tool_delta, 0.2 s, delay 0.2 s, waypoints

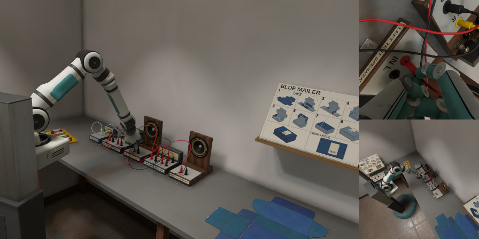R -224 696 1598, 9 79 60, 68 -49 54, 22, tips 0 24 109, 6 -4 143, -16 -18 82, -7 6 143, -16 -5 147. Base. Camera 787, 3 30 95, 100 -9 0

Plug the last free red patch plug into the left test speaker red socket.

R499499502499501500498t500505491i490507492m503502512r510491491l501500500 B500500500
